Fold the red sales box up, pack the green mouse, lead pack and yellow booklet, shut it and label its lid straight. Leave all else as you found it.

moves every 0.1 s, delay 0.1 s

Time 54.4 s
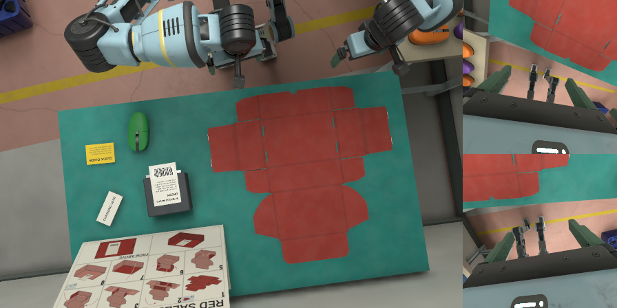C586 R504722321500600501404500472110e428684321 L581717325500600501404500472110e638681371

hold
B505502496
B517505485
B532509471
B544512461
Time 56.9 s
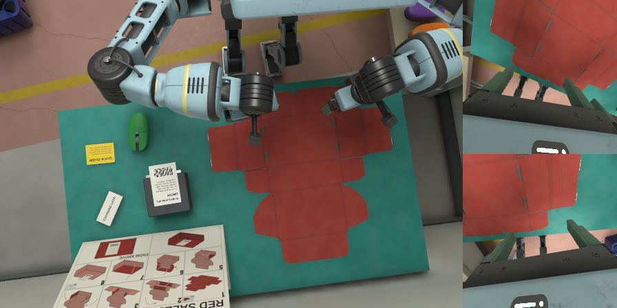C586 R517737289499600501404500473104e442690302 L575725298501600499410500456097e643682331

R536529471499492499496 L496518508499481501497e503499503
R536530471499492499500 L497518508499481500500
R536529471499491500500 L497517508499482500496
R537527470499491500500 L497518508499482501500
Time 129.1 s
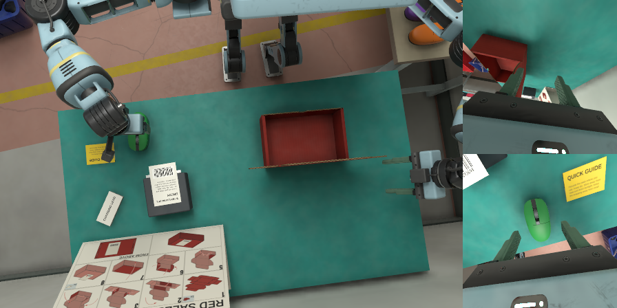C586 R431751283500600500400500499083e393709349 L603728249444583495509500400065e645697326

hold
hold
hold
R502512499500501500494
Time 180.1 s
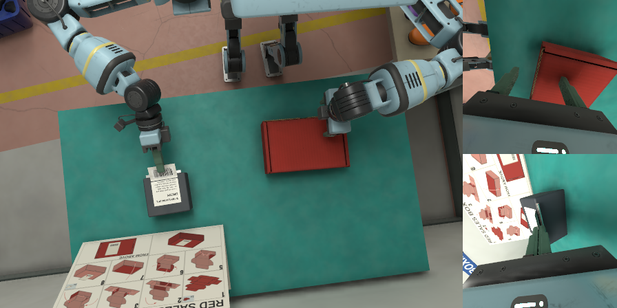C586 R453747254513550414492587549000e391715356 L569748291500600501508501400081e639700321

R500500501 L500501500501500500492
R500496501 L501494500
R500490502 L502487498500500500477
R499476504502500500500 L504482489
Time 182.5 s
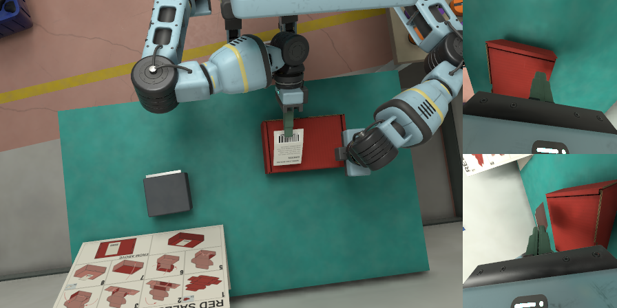C586 R543727277507552415496586551000e468686298 L577738264500600500508500400000e630698317

R525507506498500500500
R512503503499500500500
hold
hold
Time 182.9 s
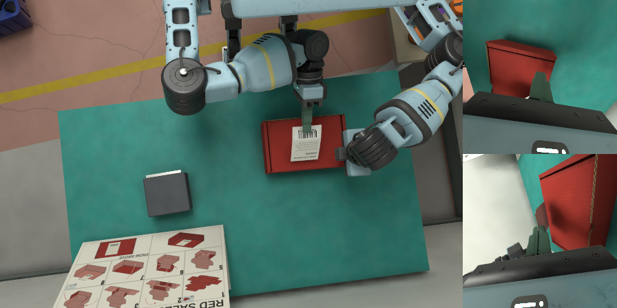C586 R550729279507550414496587550000e476687298 L577738264500600500508500400000e630698317

hold
R500503498
R500507496 L498500500
R500514498e501499500 L487501499
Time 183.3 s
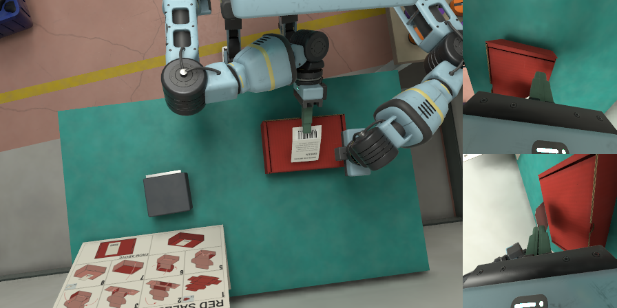C586 R550730278507550414496587550000e476688298 L577738264500600500508500400000e629698317

R500518502e505495502 L474501499
R499519507e507498501 L459503498
R499520509 L451506497
R499521509 L456509497
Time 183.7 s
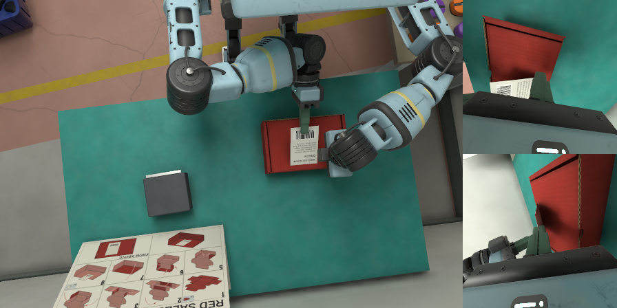C586 R550738280507550414496587550000e479688298 L561739263500600500508500400000e617698313

R499521508e509503500 L469510498
R500516505e507495502 L484506499
R500510503e507495503
R501505501e503497501
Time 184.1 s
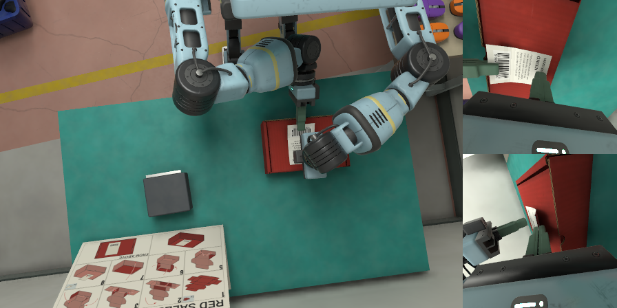C586 R550745283507550414496587550000e482688298 L552742262500600500508500400000e610699311

hold
R500500500
hold
L500501500
L500508500
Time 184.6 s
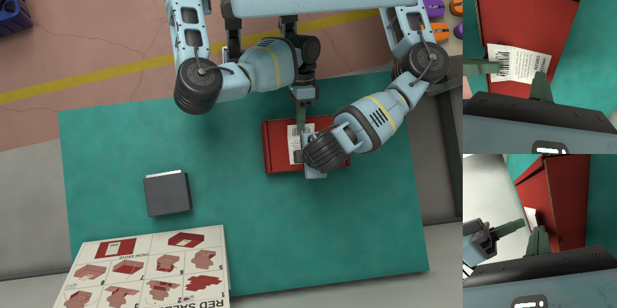C586 R550746283507550414496587550000e482688298 L552742262500600500508500400000e610699311

L500515500
L500515499
L500511499
L500508500
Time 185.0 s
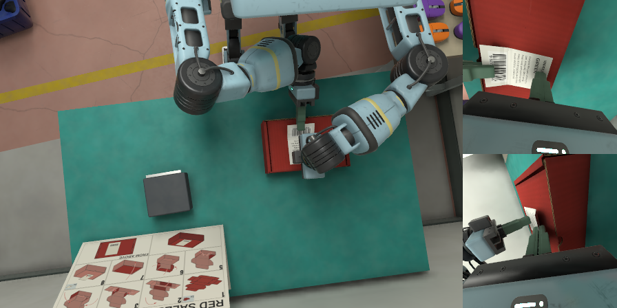C586 R550746283507550414496587550000e482688298 L552746262500600500508500400000e610701311

hold
hold
R500499500500500500514
R500498502
R499497512
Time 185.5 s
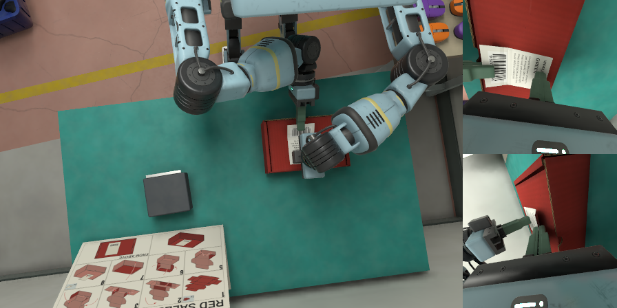C586 R550745283507550414496587550011e482688298 L552746262500600500508499400000e610701311

R494494522501500500503
R477490517505500500500
R460488503510500501511
R454485494514500501500
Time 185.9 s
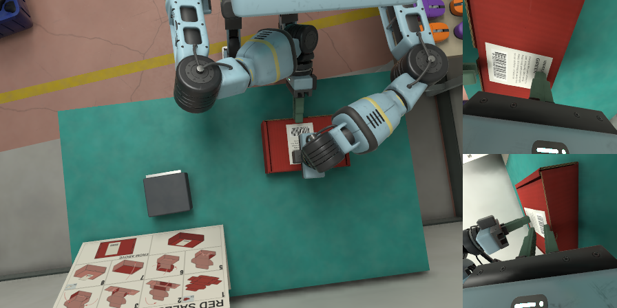C586 R543742289507554416496584554023e473685298 L552746262500600499508499400000e610701311

R457483490517500502514 L500506500
R462483489518500502500e438495514 L501498503
R465482490518500501513e445496517 L503489508e507491503
R465480492518500501500 L501488520500500501500
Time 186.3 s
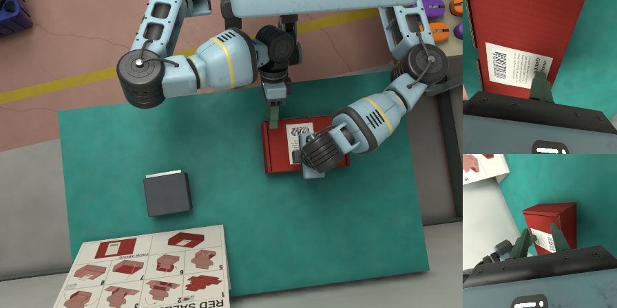C586 R525735285505574432494568573048e445683304 L552746263501600500508500400000e612700311

R465478493518500501506 L499496529
R472483494514500501500 L498508522
R482489496509500501500 L499513509
R491495498 L500510502
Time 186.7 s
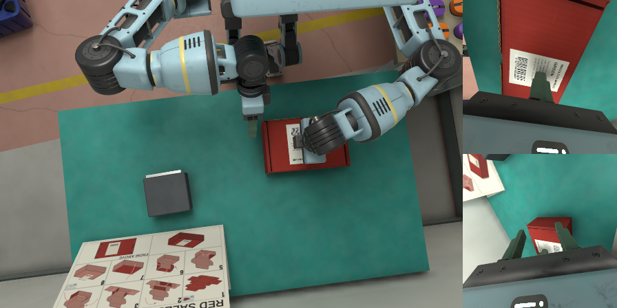C586 R512727283505587451493549587060e432684310 L552745272500600500508500400000e617700312

R497498499501501501500
R500500500 L500493502
L500486506
R500501500500500500500 L499489518
